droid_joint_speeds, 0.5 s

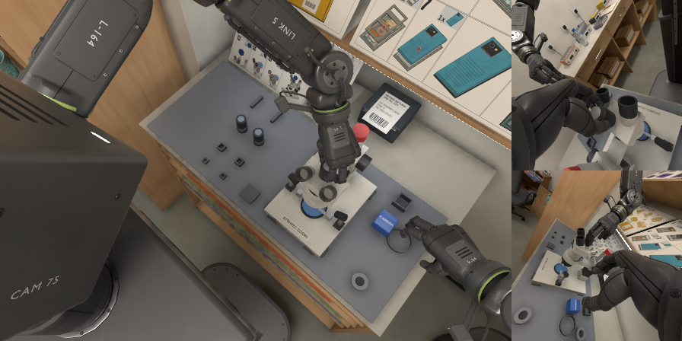R joints 113 84 -132 121 128 -33 -61, 408 -233 269, 9 24 -97, 36 90 26, 45, tips 12 11 104, 20 68 105, 5 68 105, -8 34 55, -18 33 50. L joints 115 11 -138 95 -11 38 86, 433 -24 255, 2 1 -100, 47 88 2, 25, tips 14 -20 105, 20 -56 105, 5 -58 105, -8 -35 47, -18 -35 42. Torso joints 846. Base. Camera 144 -141 883, 28 32 -91, 68 -73 -5

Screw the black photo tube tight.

[0.00, -0.01, 0.00, 0.00, 0.00, 0.00, 0.00, 0.45, 0.000, 0.000, 0.000, 0.000, 0.000, 0.000, 0.000, 0.000, 0.000, 0.000, 0.000, 0.000, 0.000, 0.000, 0.000, -0.06, 0.05, 0.08, -0.02, -0.13, 0.06, 0.05, 0.88, -0.004, 0.010, 0.004, 0.001, -0.007, 0.002, 0.000, -0.007, 0.003, -0.002, -0.002, 0.000, 0.000, 0.000, 0.000, 0.000, 0.000, 0.000, 0.000]
